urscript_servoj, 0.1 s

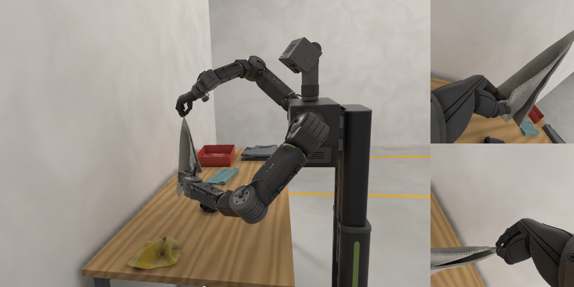R joints 137 19 -119 96 79 -71 59, 583 -83 501, 24 -39 -89, 97 18 18, 0, tips 13 38 102, 18 48 105, 3 46 104, -11 44 103, -23 45 92. L joints 41 32 -57 88 129 -22 7, 549 -23 254, -21 -97 -9, -98 21 0, 0, tips 13 -31 106, 17 -44 106, 3 -43 107, -11 -39 102, -23 -40 92. Torso joints 814. Base. Camera 168 1248 676, 20 -95 -22, -98 -19 -6
servoj([2.3964, 0.3340, -2.0825, 1.6749, 1.3772, -1.2426, 1.0263]) # right
rq_move(255) # right
set_thumb([0.013, 0.038, 0.102]) # right
set_index([0.018, 0.048, 0.105]) # right
set_middle([0.003, 0.046, 0.104]) # right
set_ring([-0.011, 0.044, 0.103]) # right
set_little([-0.023, 0.045, 0.092]) # right
servoj([0.7118, 0.5614, -0.9873, 1.5343, 2.2565, -0.3833, 0.1240]) # left
rq_move(255) # left
set_thumb([0.013, -0.031, 0.106]) # left
set_index([0.017, -0.044, 0.106]) # left
set_middle([0.003, -0.043, 0.107]) # left
set_ring([-0.011, -0.039, 0.102]) # left
set_little([-0.023, -0.040, 0.092]) # left
set_torso([0.814])
set_base([0.000, 0.000, 0.0000])

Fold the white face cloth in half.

servoj([2.3962, 0.3393, -2.0850, 1.6801, 1.3739, -1.2406, 1.0273]) # right
set_thumb([0.015, 0.045, 0.099]) # right
set_index([0.017, 0.040, 0.102]) # right
servoj([0.6807, 0.5538, -0.9287, 1.5475, 2.1218, -0.4079, 0.2141]) # left
rq_move(254) # left
set_thumb([0.014, -0.053, 0.098]) # left
set_index([0.016, -0.033, 0.102]) # left
set_middle([0.004, -0.036, 0.103]) # left
